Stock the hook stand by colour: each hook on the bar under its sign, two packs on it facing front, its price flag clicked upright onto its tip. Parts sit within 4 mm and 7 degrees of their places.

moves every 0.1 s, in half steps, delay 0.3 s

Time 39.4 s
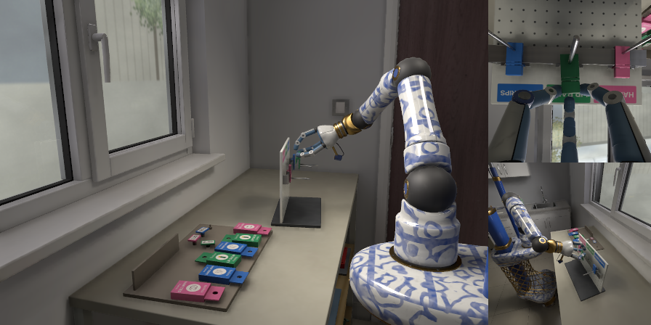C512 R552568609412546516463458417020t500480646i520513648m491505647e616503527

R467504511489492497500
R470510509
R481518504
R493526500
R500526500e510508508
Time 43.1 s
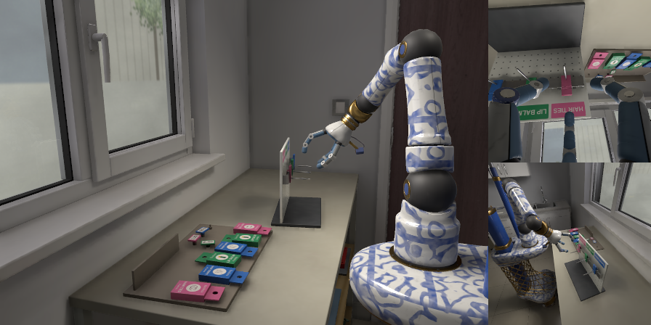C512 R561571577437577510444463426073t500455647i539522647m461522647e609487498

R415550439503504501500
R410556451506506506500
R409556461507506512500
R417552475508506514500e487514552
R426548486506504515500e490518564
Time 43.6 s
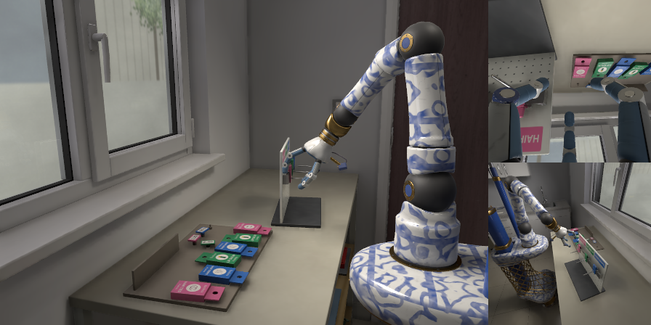C512 R542583557443582512438468428073t500455647i539522647m461522647e604485489

R434544495508504516500e484524570
R435544504507504519500e462528565
R435546513507506519500e442532555
R439544523509506518500
R449540528510506517500
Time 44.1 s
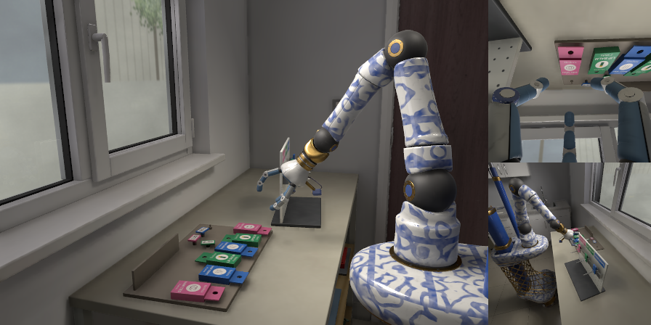C512 R520596551435574520439465429074t500455647i539522647m461522647e600489502

R464530526508504514500
R481514516
R495502508502502503500
hold
hold
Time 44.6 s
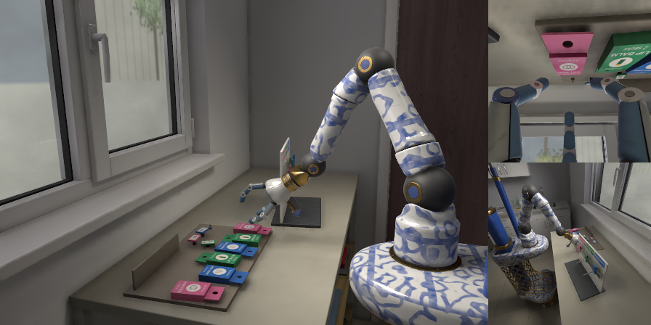C512 R506607555427563526441461429074t500455647i539522647m461522647e586497514

R491514505503498501500
R484530508503496501500
R484536508500496500500
R491530505
R498524501
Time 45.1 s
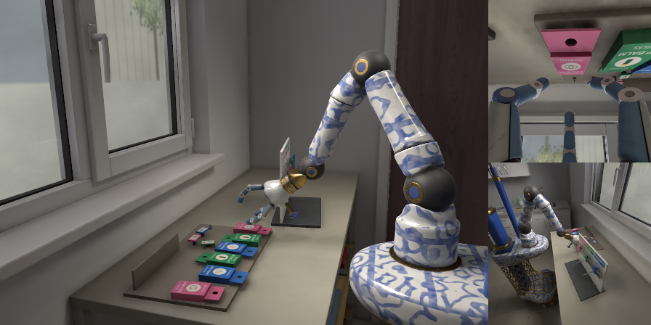C512 R505608556426562527442461429074t500455647i539522647m461522647e584499515

R500520500
R500512500
hold
hold
hold
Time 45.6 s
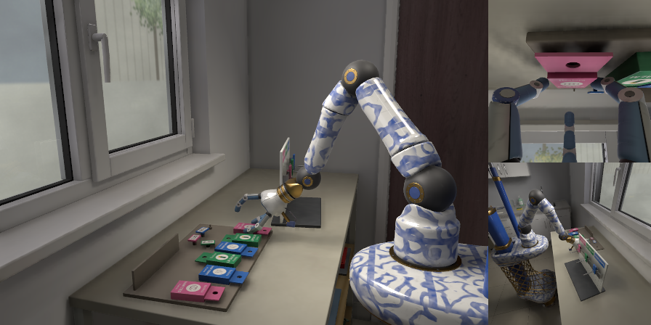C512 R503616557425562525443461428074t500455647i539522647m461522647e579504521

Rt500507500i494496500
hold
hold
Rt500503500i496498500
Rt500504499i494497500
Rt500506498i493495499
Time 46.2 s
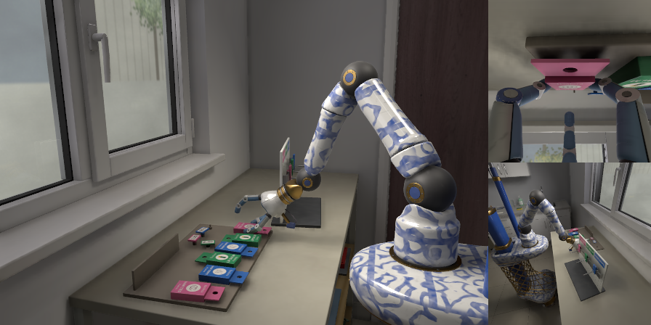C512 R503617557425562525443461428067t500460647i535520647m461522647e579505521

Rt500507498i492493498
Rt500507497i493492497
Rt500507498i494491498
Ri495489497
hold
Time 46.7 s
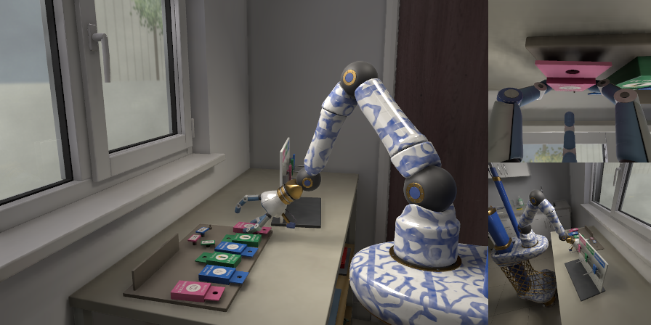C512 R503616557425562525443461428065t500462646i533521647m461522647e579505521

hold
R502480496497502499500
R506464490493506497500
R511462479484514496500
R517470474476522495500
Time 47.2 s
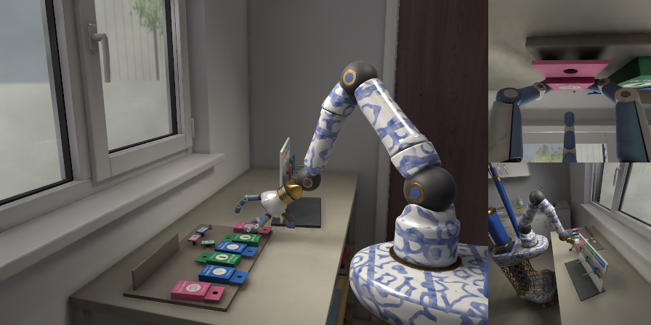C512 R503616557425562525443461428065t500462646i534519647m461522647e579505521

R522476471473526493500
R525476471474528492500
R529478474474528492500
R530478475474530492500
R534480479474530492500
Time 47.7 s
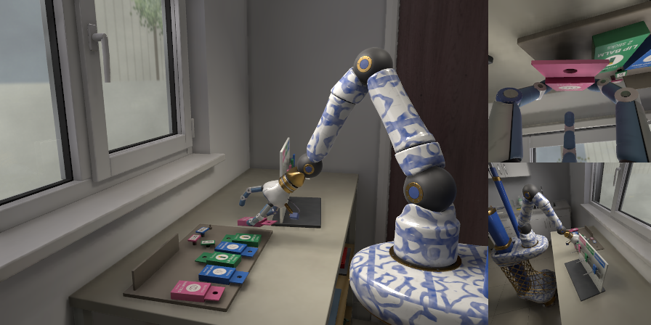C512 R507608551433569526430452446065t500462646i534519647m461522647e585497512

R537482480474530492500
R539484484475530494500
R541486487475530494500
R540486490477532493500
R542488492478532494500
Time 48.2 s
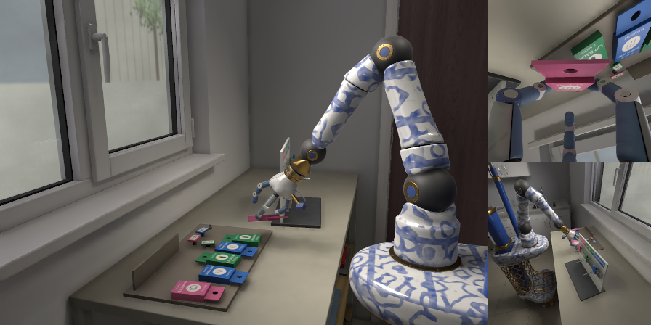C512 R516603545445579526417449479065t500462646i534519647m461522647e594490504

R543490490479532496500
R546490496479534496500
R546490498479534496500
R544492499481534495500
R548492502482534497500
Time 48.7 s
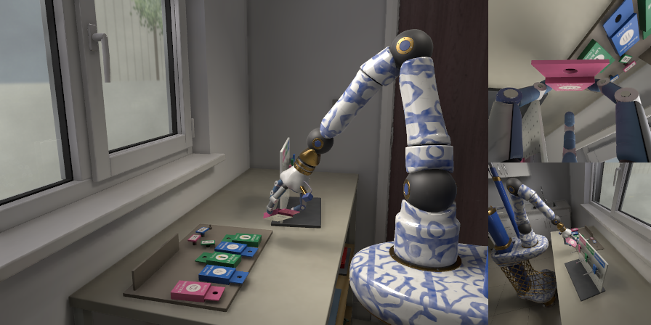C512 R528600543455586524414451514065t500462646i534519646m461522647e604488500

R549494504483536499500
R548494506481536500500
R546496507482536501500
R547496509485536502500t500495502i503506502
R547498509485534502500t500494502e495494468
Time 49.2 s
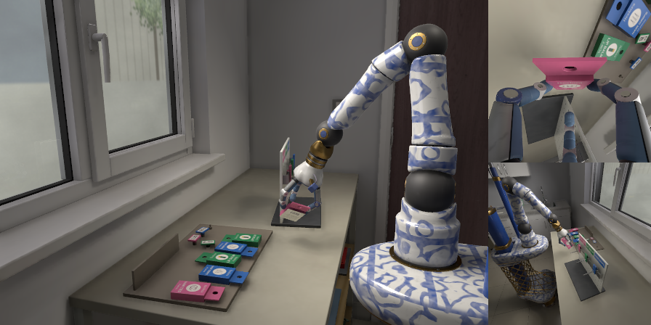C512 R540598543465591522423458548060t500465645i532515646m461522647e609486493

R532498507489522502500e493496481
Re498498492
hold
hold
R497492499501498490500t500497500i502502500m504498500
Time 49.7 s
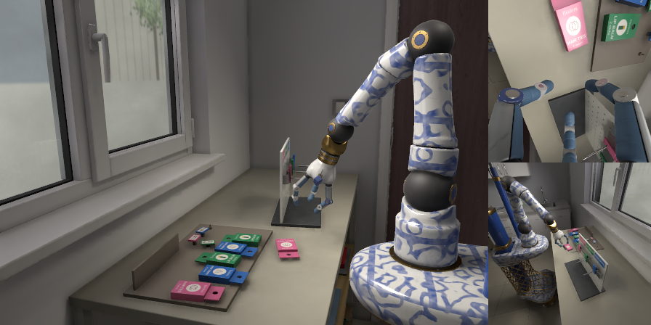C512 R551597544468593519439464571063t500463647i532518647m461522647e609484486

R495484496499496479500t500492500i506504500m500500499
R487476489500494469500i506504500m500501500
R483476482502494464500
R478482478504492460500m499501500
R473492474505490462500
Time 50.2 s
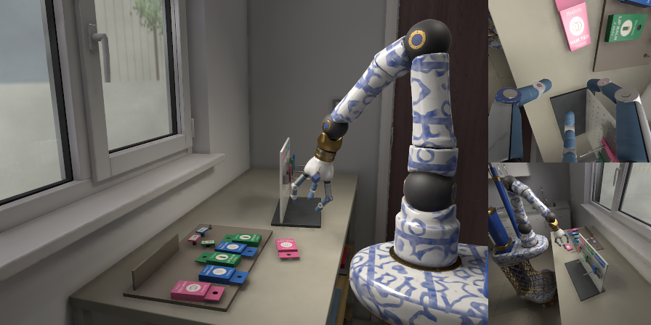C512 R550596544477595518435471570068t500458647i535520647m462521647e607484485

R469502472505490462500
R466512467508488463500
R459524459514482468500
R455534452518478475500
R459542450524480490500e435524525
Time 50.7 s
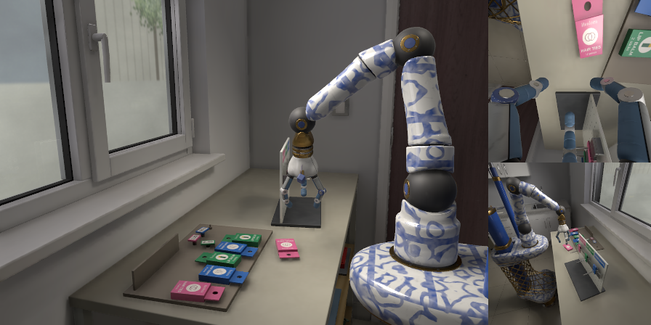C512 R545593537508597521423493564074t500455647i538522647m461523647e603487496

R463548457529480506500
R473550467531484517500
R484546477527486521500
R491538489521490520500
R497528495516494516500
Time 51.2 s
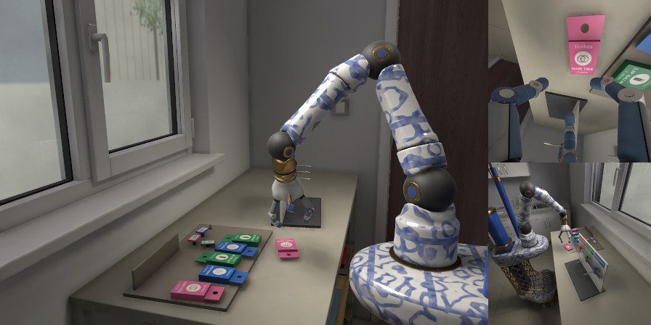C512 R534603527513589543413490548074t500455647i539522647m461523647e588493506

R499516498511498510500
hold
hold
hold
R497514507498498501500
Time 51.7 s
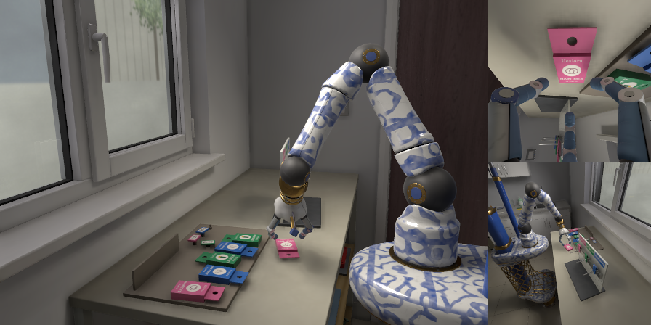C512 R532611526499582558413471540074t500455647i539522647m461523647e580495504

R494530513498496501500
R493536511
R496530505500498500500
R499524503
R501520502e488516519
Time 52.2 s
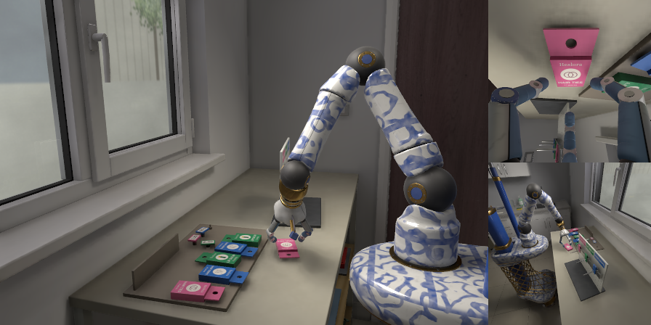C512 R531615527498582557412471538074t500455647i539522647m461523647e578496506

R500512500
hold
hold
Rt500507500i494497500
hold
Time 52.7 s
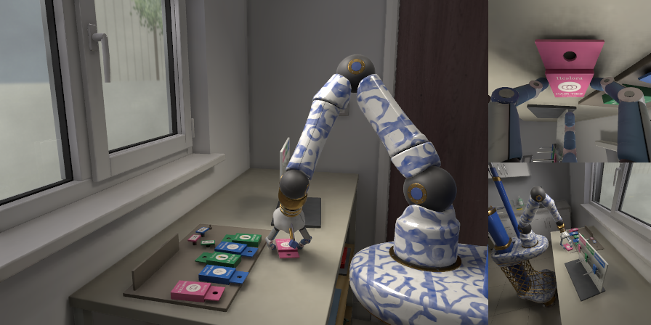C512 R531620528498582557412471538074t500455647i539522647m461523647e574501511

hold
Rt500504500i497498500
Rt500505500i496496499
Rt500506500i494494499
Rt500507499i493492498
Rt500507498i492491498
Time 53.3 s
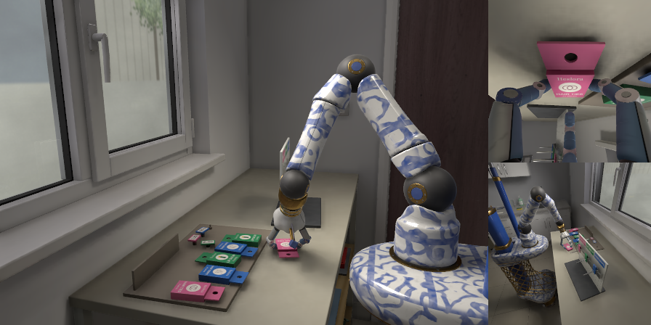C512 R531620528498582557412471538067t500461647i534521647m461523647e574501511

Ri491490497
Rt500507497i491489497
hold
hold
R500478500497502499500
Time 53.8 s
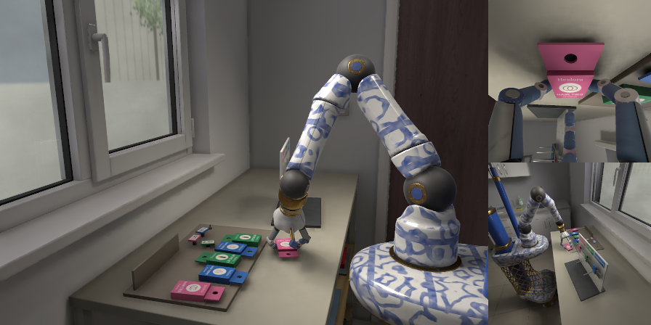C512 R531620528498582557412471538065t500462647i533520647m461523647e574501511

R501456502493506500500
R508446505485516502500
R512448509479522503500
R519452517474526504500
R525456522474530504500
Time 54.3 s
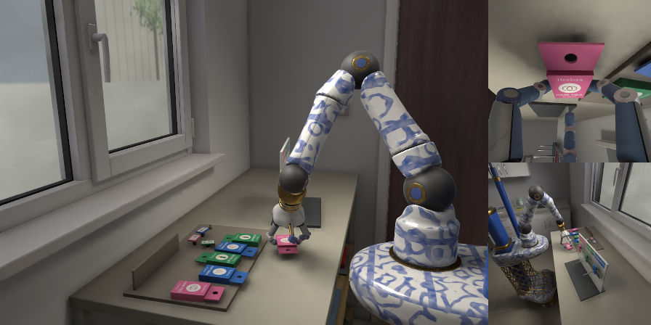C512 R531615528499583555413472540065t500462646i532519647m461523647e578498508

R531462528475532505500
R535468531477532504500
R541472534480532505500e544490499
R542478535481532507500e540494501
R543482537482532509500
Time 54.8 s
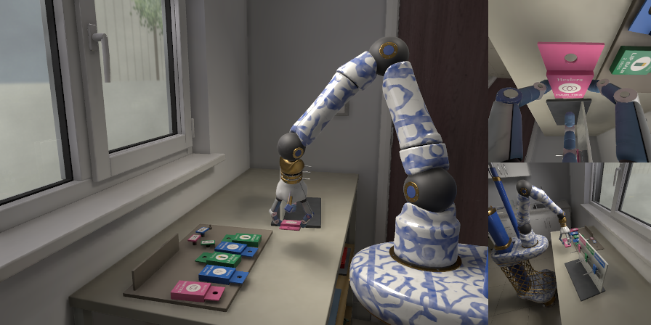C512 R537604532506593536426480565065t500462646i532519647m461523647e593490503

R541486538483534510500
R541488538484534512500
R541490538487534513500
R541492538488534514500
R541496538489532516500
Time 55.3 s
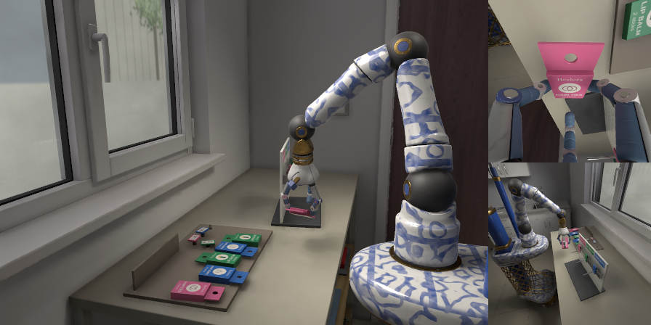C512 R548598540507598517450489586065t500462646i532519647m461523647e603488502

R541498538490532518500
R540498536491532520500
R538498536492530521500e538504505
R536500537493530523500
R536502537492530526500
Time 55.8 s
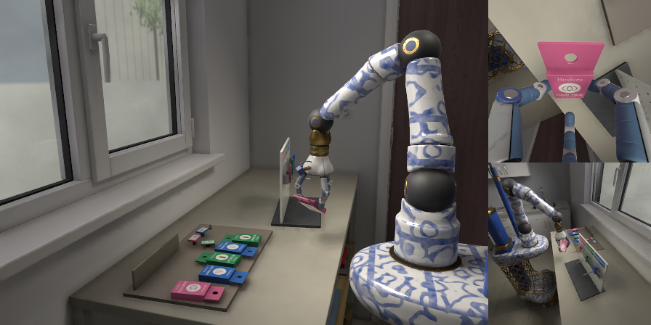C512 R558597549496600505478494597065t500462646i532519647m461523647e610488501

R533502536492528526500
R532504534493526527500
R530504535493526527500
R528506535493526527500
R526508536493526527500
